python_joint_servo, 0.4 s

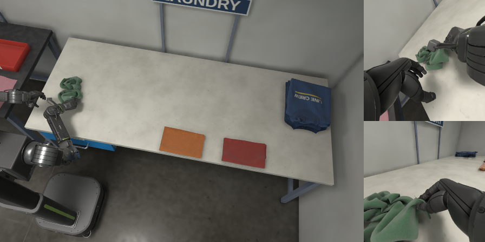R joints 15 -1 -39 94 -45 -78 116, 561 -44 874, 67 22 -71, 43 -90 12, 0, tips 14 31 106, 22 43 106, 4 45 107, -11 38 103, -23 40 92. L joints 80 46 -95 125 45 -72 74, 465 104 952, -5 1 -100, -98 21 5, 50, tips 13 -8 104, 18 -71 105, 3 -71 105, -10 -71 102, -23 -72 92. Torso joints 755. Base. Camera -251 -896 2467, 45 7 -89, 19 -98 2
right.servo_j([0.264, -0.017, -0.682, 1.642, -0.783, -1.357, 2.031])
right.gripper.move(0.000)
right.move_thumb(0.014, 0.031, 0.106)
right.move_index(0.022, 0.043, 0.106)
right.move_middle(0.004, 0.045, 0.107)
right.move_ring(-0.011, 0.038, 0.103)
right.move_little(-0.023, 0.040, 0.092)
left.servo_j([1.398, 0.811, -1.661, 2.176, 0.777, -1.257, 1.295])
left.gripper.move(0.050)
left.move_thumb(0.013, -0.008, 0.104)
left.move_index(0.018, -0.071, 0.105)
left.move_middle(0.003, -0.071, 0.105)
left.move_ring(-0.010, -0.071, 0.102)
left.move_little(-0.023, -0.072, 0.092)
torso.move(0.755)
base.move(0.000, 0.000, 0.000)

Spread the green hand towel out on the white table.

right.servo_j([0.263, -0.017, -0.681, 1.643, -0.788, -1.356, 2.033])
right.move_thumb(0.016, 0.058, 0.093)
right.move_index(0.016, 0.028, 0.099)
right.move_middle(0.004, 0.034, 0.102)
